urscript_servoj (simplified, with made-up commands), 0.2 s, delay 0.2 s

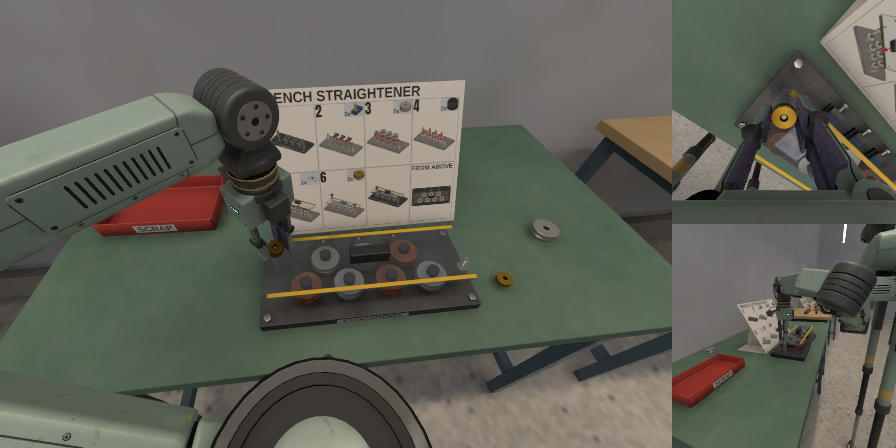R joints -84 110 68 132 62 92 -94, 541 65 105, 1 1 -100, 66 -75 0, 29. Torso joints 618. Base. Head -7 49. Camera 234 -9 495, 66 -8 -75, -12 -99 0
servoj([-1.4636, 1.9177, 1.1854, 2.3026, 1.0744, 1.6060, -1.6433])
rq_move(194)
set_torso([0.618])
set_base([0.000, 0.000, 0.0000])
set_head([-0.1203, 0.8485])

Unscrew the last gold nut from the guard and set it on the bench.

servoj([-1.4759, 1.9570, 1.1949, 2.3030, 1.0437, 1.5751, -2.5552])
rq_move(216)
set_torso([0.617])
set_base([0.000, 0.000, -0.0001])
